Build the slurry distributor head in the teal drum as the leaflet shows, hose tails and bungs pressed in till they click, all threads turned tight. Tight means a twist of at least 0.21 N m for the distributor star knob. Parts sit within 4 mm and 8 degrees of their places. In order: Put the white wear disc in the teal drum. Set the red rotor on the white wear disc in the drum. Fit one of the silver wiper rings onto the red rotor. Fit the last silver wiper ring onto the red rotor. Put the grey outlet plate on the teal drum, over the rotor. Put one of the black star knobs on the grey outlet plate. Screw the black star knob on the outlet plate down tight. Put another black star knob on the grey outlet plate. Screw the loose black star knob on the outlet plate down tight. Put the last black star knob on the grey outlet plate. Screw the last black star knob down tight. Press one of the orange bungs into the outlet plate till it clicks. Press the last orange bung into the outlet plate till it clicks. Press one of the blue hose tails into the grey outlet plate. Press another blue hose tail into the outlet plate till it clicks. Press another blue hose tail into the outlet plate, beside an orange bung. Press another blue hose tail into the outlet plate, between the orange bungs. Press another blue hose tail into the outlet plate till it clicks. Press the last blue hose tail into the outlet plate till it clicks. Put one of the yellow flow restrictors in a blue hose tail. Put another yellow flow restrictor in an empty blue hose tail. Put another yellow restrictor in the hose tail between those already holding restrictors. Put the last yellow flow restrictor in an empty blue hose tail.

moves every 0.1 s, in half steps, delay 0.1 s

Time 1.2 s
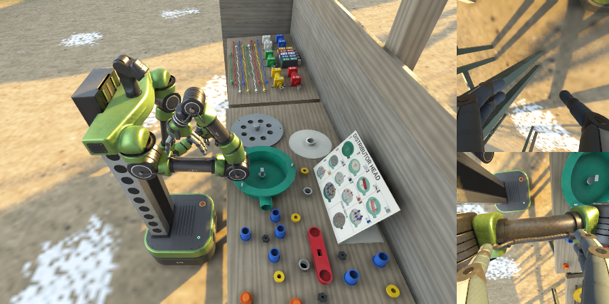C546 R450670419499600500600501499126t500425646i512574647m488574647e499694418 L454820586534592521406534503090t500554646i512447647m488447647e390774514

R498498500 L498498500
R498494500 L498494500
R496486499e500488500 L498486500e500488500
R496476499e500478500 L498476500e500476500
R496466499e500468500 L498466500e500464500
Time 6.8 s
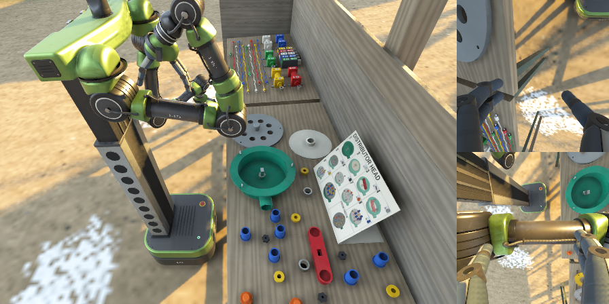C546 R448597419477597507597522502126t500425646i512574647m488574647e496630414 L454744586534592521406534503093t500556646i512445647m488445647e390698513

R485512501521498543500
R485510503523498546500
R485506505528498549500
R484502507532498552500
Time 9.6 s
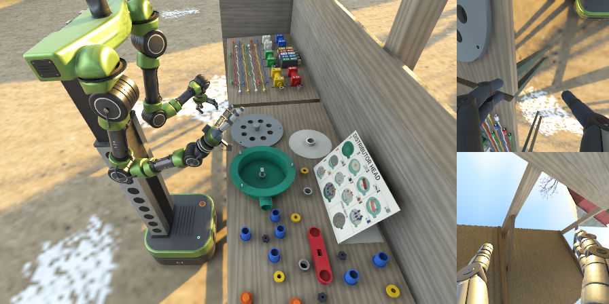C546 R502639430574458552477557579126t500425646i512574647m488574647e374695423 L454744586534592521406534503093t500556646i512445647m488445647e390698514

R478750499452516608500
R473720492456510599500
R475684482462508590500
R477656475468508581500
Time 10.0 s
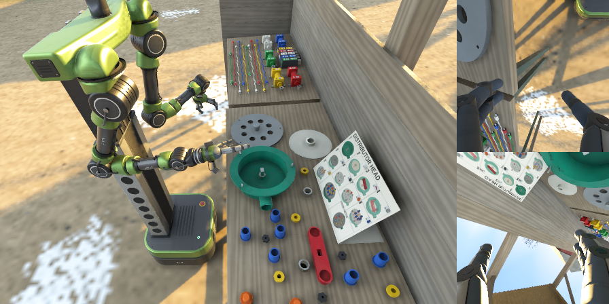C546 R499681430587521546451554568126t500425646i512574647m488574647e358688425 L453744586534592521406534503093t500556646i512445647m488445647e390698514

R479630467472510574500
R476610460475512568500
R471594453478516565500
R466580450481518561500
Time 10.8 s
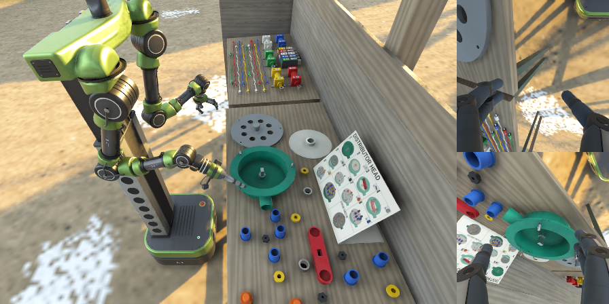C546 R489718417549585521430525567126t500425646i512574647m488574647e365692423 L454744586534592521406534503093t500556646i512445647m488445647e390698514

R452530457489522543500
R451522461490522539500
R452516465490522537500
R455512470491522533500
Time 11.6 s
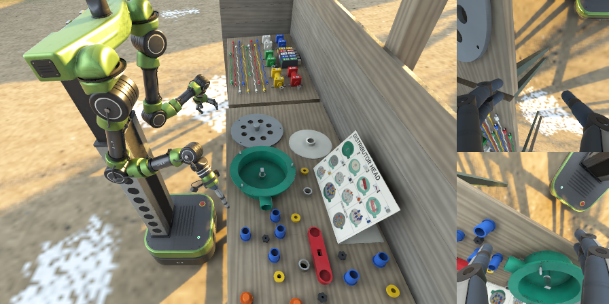C546 R474726405513599503441505581126t500425646i512574647m488574647e374696422 L454744586534592521406534503093t500556646i512445647m488445647e390698514

R473500490497512516500
R479498491497512514500
R483498494498508510500
R489498496498506508500
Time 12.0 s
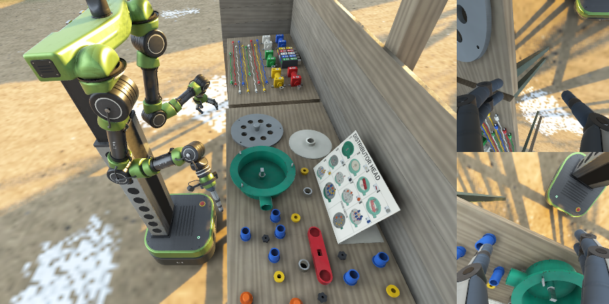C546 R469726403503600500448501585126t500425646i512574647m488574647e377696422 L454744586534592521406534503093t500556646i512445647m488445647e390698514

hold
hold
hold
hold
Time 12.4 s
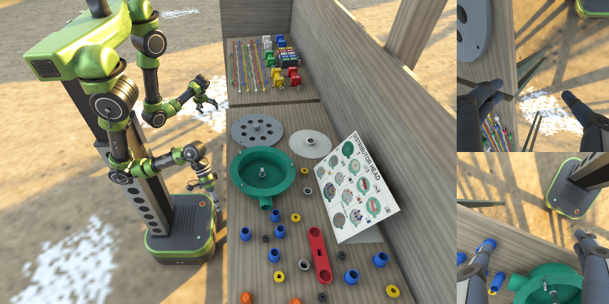C546 R468726402500600500449500586126t500425646i512574647m488574647e377697421 L454744586534592521406534503093t500556646i512445647m488445647e390698514

L506482501500502500500
L518464504502508500500
L551456511503530505500
L586462517506554511500
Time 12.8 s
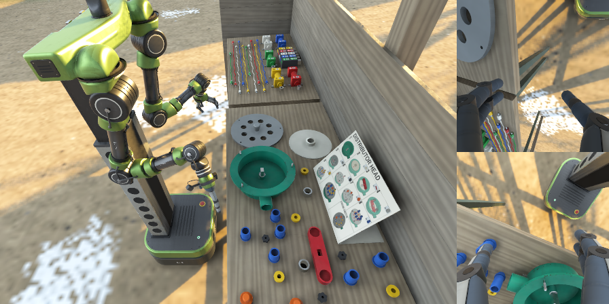C546 R468726402500600500449500586126t500425646i512574647m488574647e377697421 L456740587535592520406534508093t500556646i512445647m488445647e392698516

L618474523507572524500
L636482525509582535500
L644486527504586546500
R498500500 L645488527501588553500
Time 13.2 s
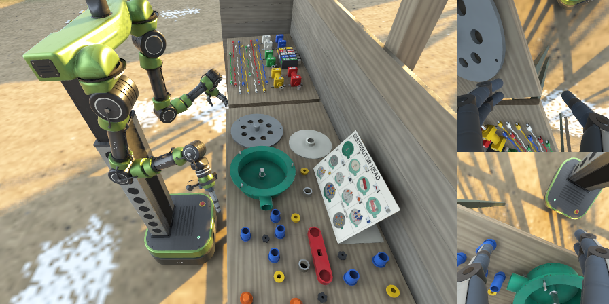C546 R468726403500600500449500586126t500425646i512574647m488574647e377697421 L476737591525596510414517548093t500556646i512445647m488445647e407701531

L646488525497588553500
L642488525493590543500
L634490523494586527500
L620494522497578514500
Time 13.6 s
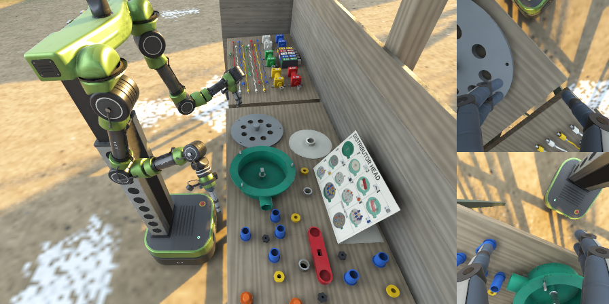C546 R468726403500600500449500586126t500425646i512574647m488574647e377697421 L499736595502600501446500584093t500556646i512445647m488445647e432697543

L593504516499560504500
L561514511500538500500
L532514505500520498500
hold
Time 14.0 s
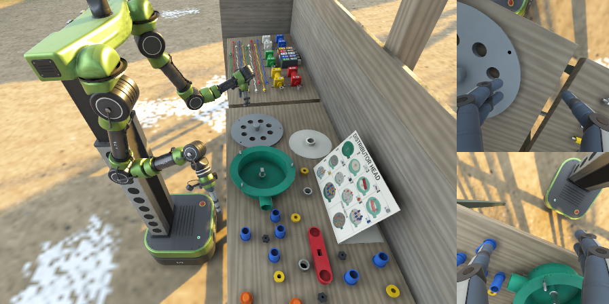C546 R468726402500600500449500586126t500425646i512574647m488574647e377697421 L512737597499600500470500595093t500556646i512445647m488445647e440694545

hold
L500500500
hold
hold
B502498499
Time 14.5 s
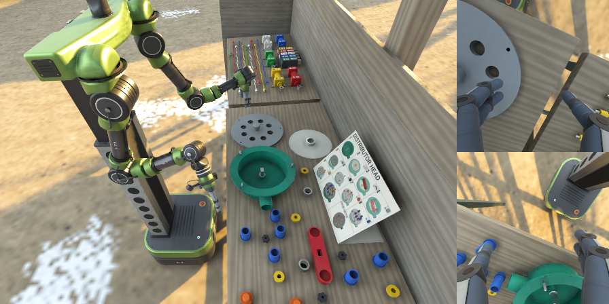C546 R468726402500600500449500586126t500425646i512574647m488574647e377697421 L513738597500600500471500596093t500556646i512445647m488445647e440694545

B508493495
B517485490
R503502495 B526477486
B534470482
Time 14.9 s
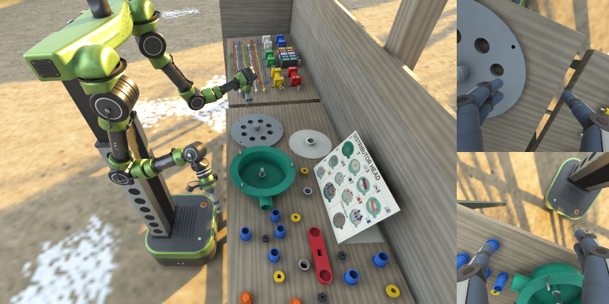C546 R469725399500600499450501587126t500425646i512574647m488574647e380697419 L517738593500600500473500596093t500556646i512445647m488445647e444694541

B540465478
B544461474
B547458473
B548456472
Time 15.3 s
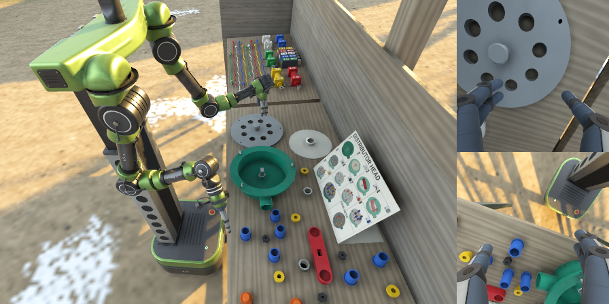C546 R483726374500600500457500590126t500425646i512574647m488574647e396697399 L545738564500600500480500598093t500556646i512445647m488445647e471694516

B547456472
B546458473
B543462476
B538467478
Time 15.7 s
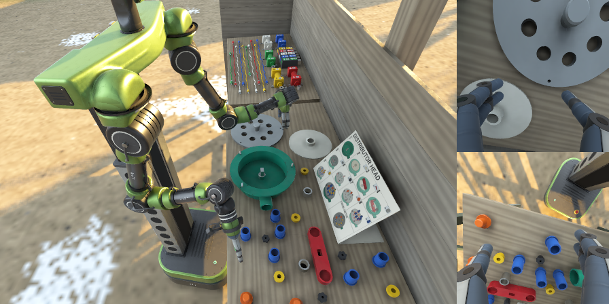C546 R494726347500600500465500594126t500425646i512574647m488574647e409697379 L572738531500600500488500599093t500556646i512445647m488445647e493694490

B531472482
B524479486
B515487491
B506494496
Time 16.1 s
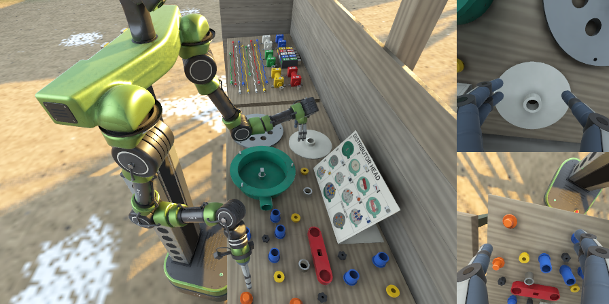C546 R500726330500600500470500595126t500425646i512574647m488574647e415696369 L587738510500600501493499600093t500556646i512445647m488445647e504694475

hold
hold
hold
hold
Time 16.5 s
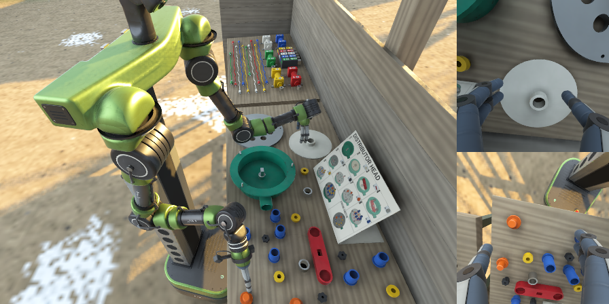C546 R499725330500600500470500595126t500425646i512574647m488574647e415696368 L587738509500600500493500600093t500556646i512445647m488445647e504694475

hold
hold
L496498499
hold
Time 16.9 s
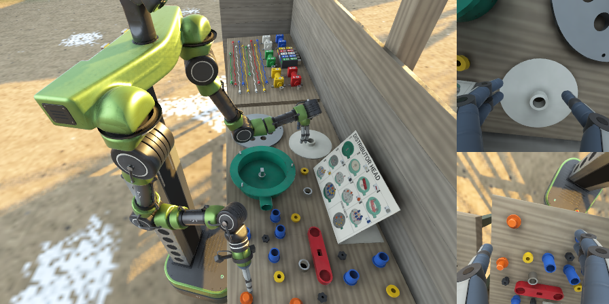C546 R500726329500600500470500595126t500425646i512574647m488574647e416697368 L588738509500600500493500600093t500556646i512445647m488445647e505694475

hold
hold
hold
hold
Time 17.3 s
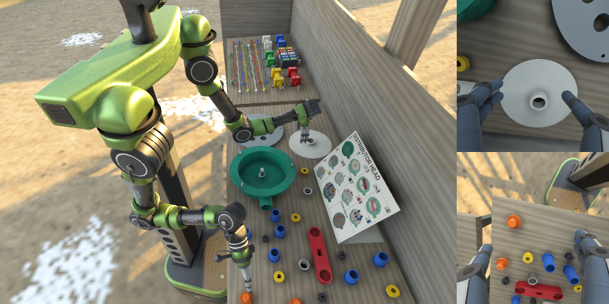C546 R500726330500600500470500595126t500425646i512574647m488574647e416697368 L587738509500600500493500600093t500556646i512445647m488445647e505694475

L513504507
L530510515500502500500
L557516529
L578524537498504500500
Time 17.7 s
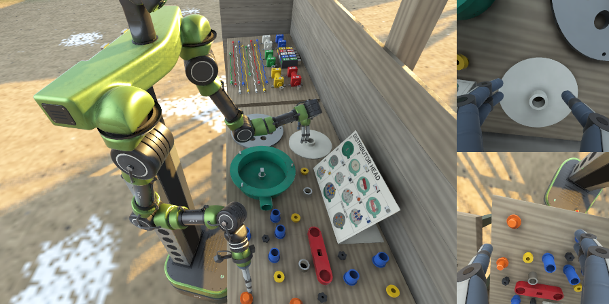C546 R500726329500600500470500595126t500425646i512574647m488574647e416697368 L590739510500600500494500600093t500556646i512445647m488445647e509692476

L578536537498506498500
L565546532500506498500
L539548521
L518542510
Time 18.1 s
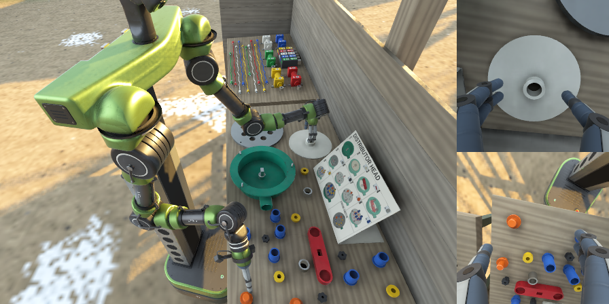C546 R500726329500600500470500595126t500425646i512574647m488574647e416697368 L602745516499600500497500600093t500556646i512445647m488445647e519686479

L503528503
hold
hold
L498500498
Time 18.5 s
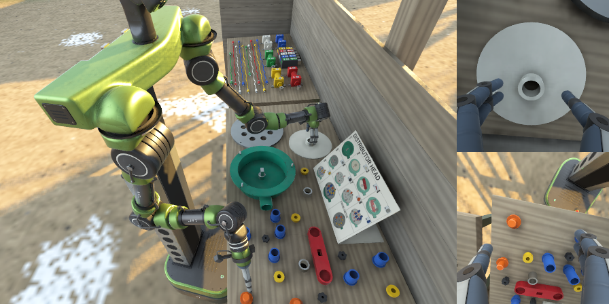C546 R500726329500600500470500595126t500425646i512574647m488574647e415697368 L604750517500600500497500600093t500556646i512445647m488445647e520685480

hold
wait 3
L496496499
L496494499
hold
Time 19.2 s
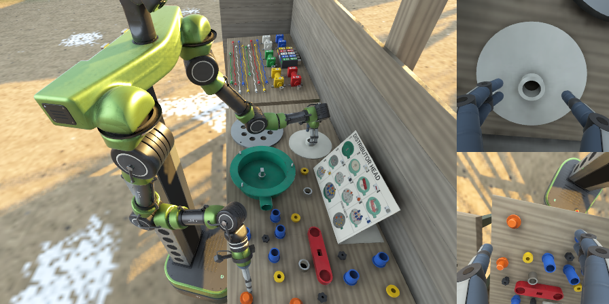C546 R500726329500600500470500595126t500425646i512574647m488574647e416697368 L604750517500600500497500600093t500556646i512445647m488445647e520685480

hold
hold
L502510498t500497500i500504500m500504500
L506524499t500489500i500512500m500512500
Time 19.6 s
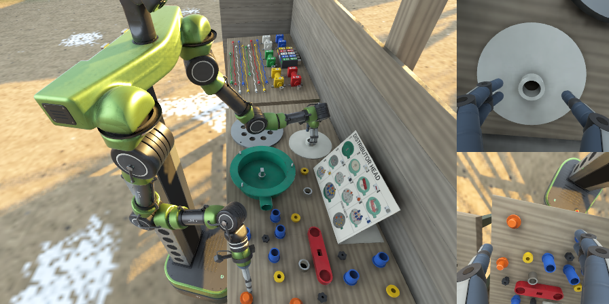C546 R500726329500600500470500595126t500425646i512574647m488574647e416697368 L604750517500600500497500600093t500555646i512445647m488445647e520685480

L511536498
L511542498t500489500i500512500m500512500
L506542499t500489500i500512500m500512500
L502538498t500489500i500512500m500512500
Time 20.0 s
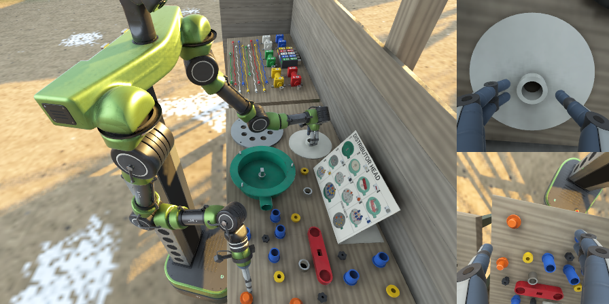C546 R500726329500600500470500595126t500425646i512574647m488574647e416697368 L605756517500600500497500600069t500544646i512458647m488458647e523684480

L498524500t500488500i500512500m500512500
Lt500488500i500511500m500511500
L496504499t500489497i500508498m500508498
Lt500475492i500519495m500519495
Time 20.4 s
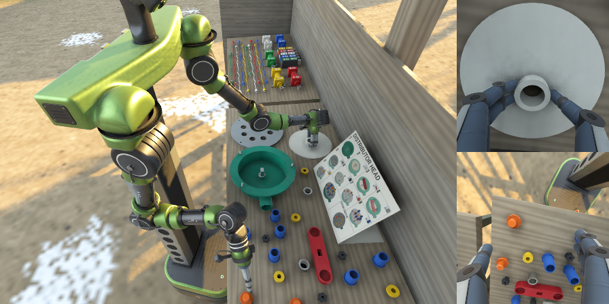C546 R500726329500600500470500595126t500425646i512574647m488574647e415697368 L606760517500600500497500600048t500533646i512468647m488468647e524682480

Lt500462482i500530489m500530489
Lt500460481i500532489m500532489
Lt500460481i500534488m500534488
L498498500500500500500
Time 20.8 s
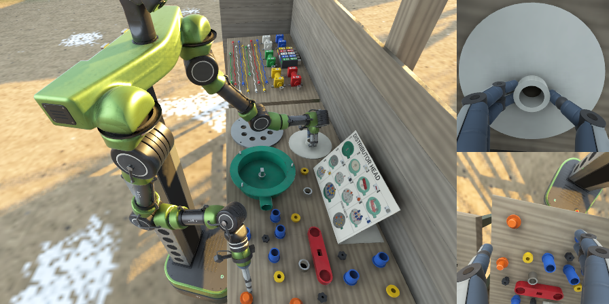C546 R500726329500600500470500595126t500425646i512574647m488574647e416697368 L606760517500600500497500600045t500531644i512469646m488469646e524682480

L498486500
L498464500500502500500
L490434492500508500500
L470404477500516500500
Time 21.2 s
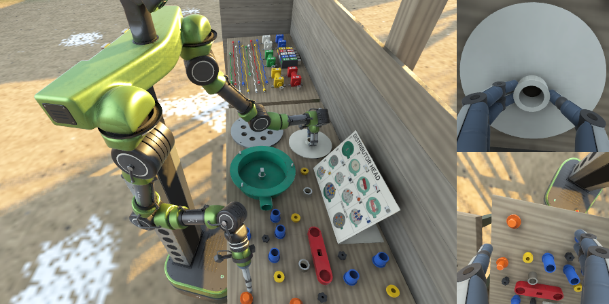C546 R500726330500600500470500595126t500425646i512574647m488574647e416697368 L606758517500600499497501600045t500530644i512469646m488469646e524683480

L444390455500524500500
L418392435498528500500
L400402423498530500500
L392412415498530502500
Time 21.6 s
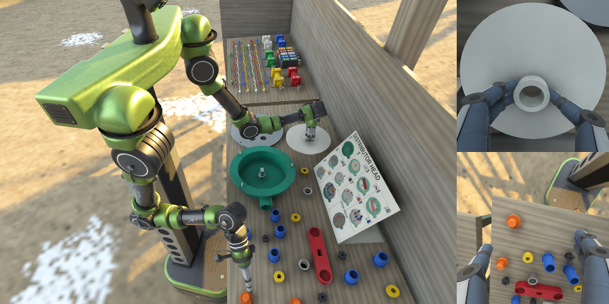C546 R500726330500600500470500595126t500425646i512574647m488574647e415697368 L595740508500600499512501599045t500530644i512469646m488469646e508692475

L388420410498532502500
L386426410498532502500
L383432407498532502500
L379442406498532502500
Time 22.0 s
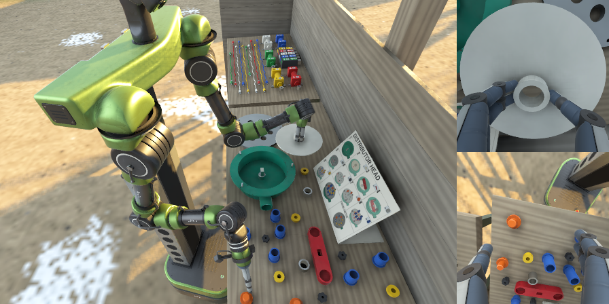C546 R500726329500600500470500595126t500425646i512574647m488574647e416697368 L579729496500600498527501596045t500530644i512469646m488469646e495697471

L378454404498532502500
L374466401498532502500
L374478399500532502500
L373488399500530502500
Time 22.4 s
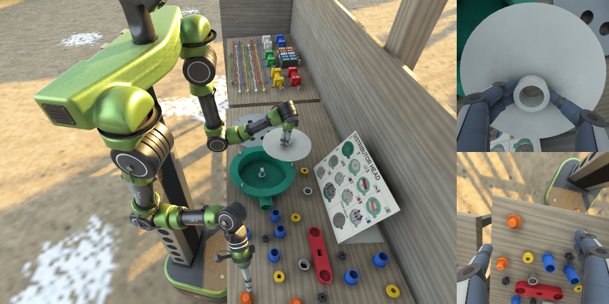C546 R500726329500600500470500595126t500425646i512574647m488574647e416697368 L560722480499600498544502590045t500530644i512469646m488469646e476701468

L372498401500530502500
L374508401498530502500
L386528412498530502500t500461482m500535487
L409552431498528502500
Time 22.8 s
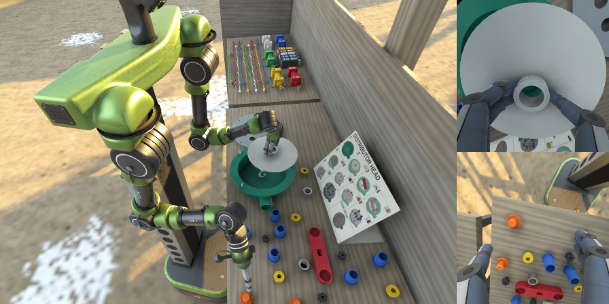C546 R500726329500600500470500595126t500425646i512574647m488574647e416697368 L538723462499600499560502580044t500530644i512469646m488469646e452699473

L438568454498524500500
L467570474498516500500
L484554488
L495532495
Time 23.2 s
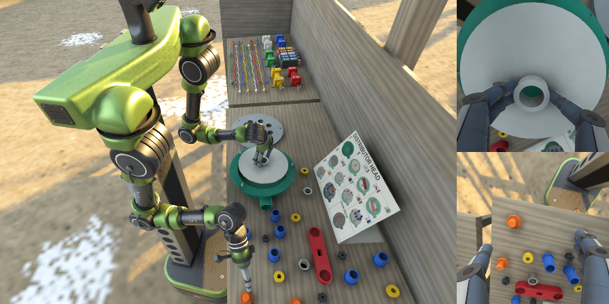C546 R500726329500600500470500595126t500425646i512574647m488574647e416697368 L530732456498600498568502573044t500530644i512469646m488469646e444697480

hold
hold
hold
hold
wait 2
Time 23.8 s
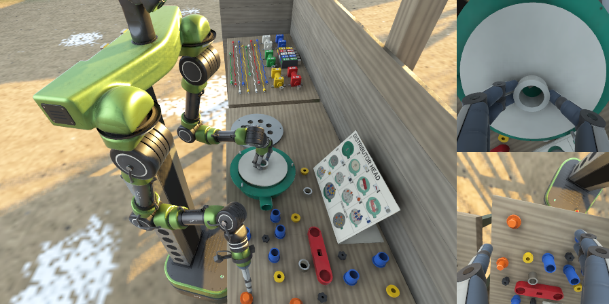C546 R500726329500600500470500595126t500425646i512574647m488574647e416697368 L530735456498600498568503573044t500530644i512469646m488469646e443696481

L500498502
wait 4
L498502500
L496508499
L494510501500502498500
L494512501
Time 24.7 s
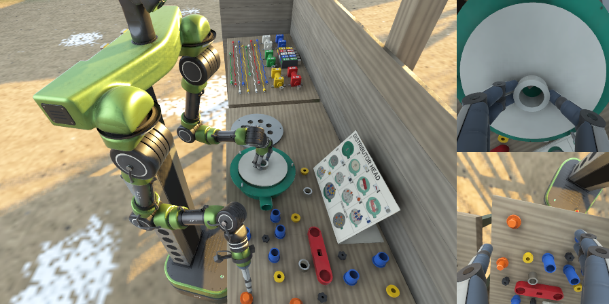C546 R500726329500600500470500595126t500425646i512574647m488574647e416697368 L530736456498600498568503573044t500530644i512469646m488469646e442696481

L496512501
L498514500
L498514500
L498514500
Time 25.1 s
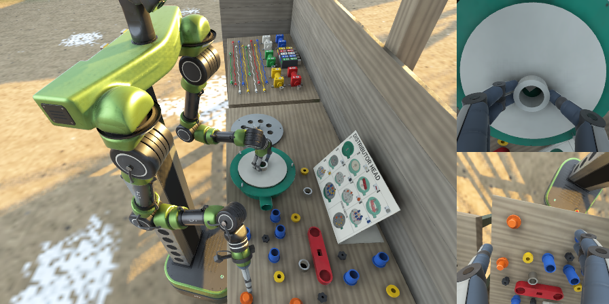C546 R500726329500600500470500595126t500425646i512574647m488574647e416697368 L530738456499600498569502572044t500530644i512469646m488469646e441695482

L498512500
L498512500
L498512500
hold
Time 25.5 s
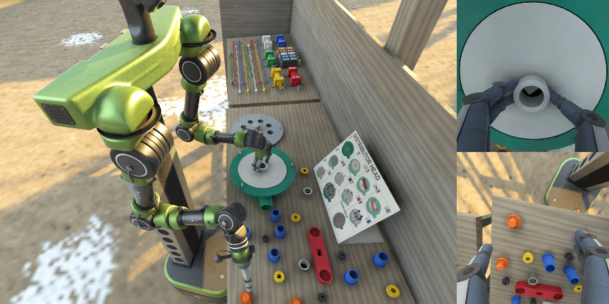C546 R500726329500600500470500595126t500425646i512574647m488574647e416697368 L529741456499600498569502572044t500530644i512469646m488469646e441695482

hold
hold
hold
L500516500500498500500
L500536500
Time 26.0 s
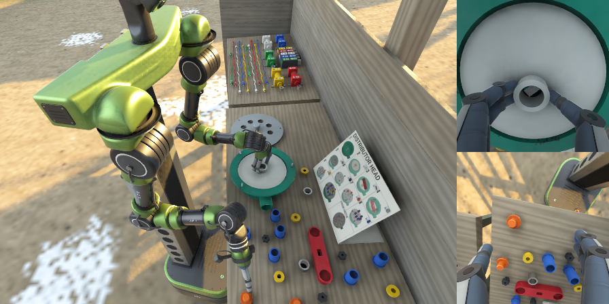C546 R500726329500600500470500595126t500425646i512574647m488574647e416697368 L529742456499600498569502572044t500530644i512469646m488469646e441695482

L500552502
L500558502
L500556502
L500552500
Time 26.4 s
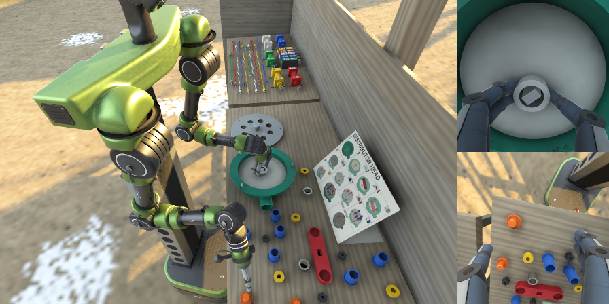C546 R500726329500600500470500595126t500425646i512574647m488574647e416697368 L530750456499600498568502573045t500530644i512469646m488469646e441695482

L498540500
L498528500t500462483i500535487
L498516500
hold
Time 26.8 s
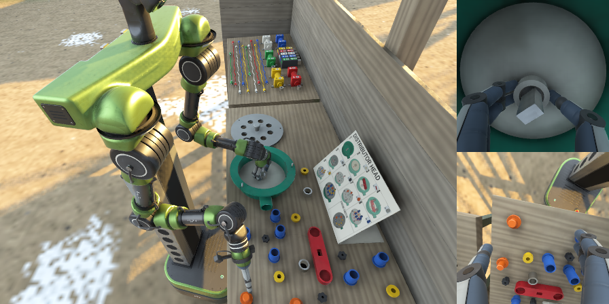C546 R500726329500600500470500595126t500425646i512574647m488574647e416697368 L530757456499600498568502573045t500530644i512469646m488469646e441695482

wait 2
L500504502t500470489i500527491m500527491
Lt500489497i500510498m500510498
Lt500501500i500499500m500499500
Lt500502500i500498500m500498500
L498502500t500503500i500497500m500497500
